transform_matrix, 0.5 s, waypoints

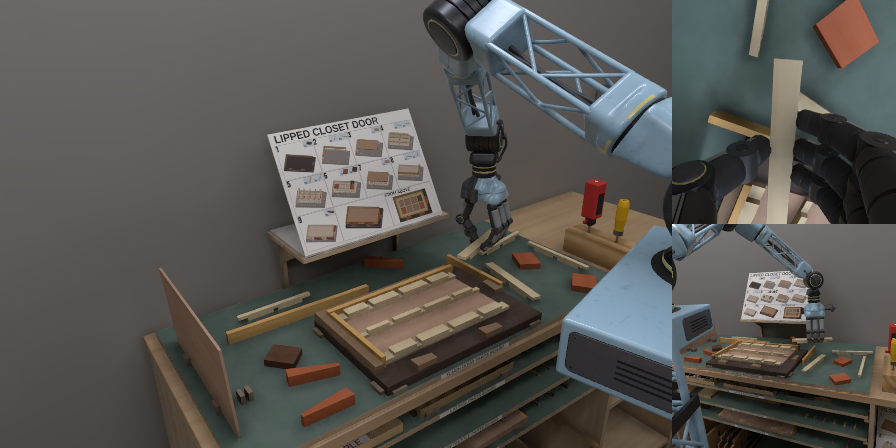R 628 -407 975, -4 -1 -100, -99 -9 4, 19, tips 0 -24 176, 30 19 178, 0 18 178, -30 17 178. Base. Camera -25 807 1610, 64 -65 -40, -72 -69 -5
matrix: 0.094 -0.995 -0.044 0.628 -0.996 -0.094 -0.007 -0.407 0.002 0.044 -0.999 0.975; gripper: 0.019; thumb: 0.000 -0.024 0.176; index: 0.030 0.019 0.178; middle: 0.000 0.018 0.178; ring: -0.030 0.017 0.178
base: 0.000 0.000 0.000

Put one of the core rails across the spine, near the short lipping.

matrix: 0.610 -0.791 -0.052 0.620 -0.792 -0.609 -0.036 -0.214 -0.003 0.063 -0.998 0.978; gripper: 0.004; thumb: 0.000 -0.008 0.171; index: 0.030 0.012 0.176; middle: 0.000 0.009 0.175; ring: -0.030 0.009 0.175
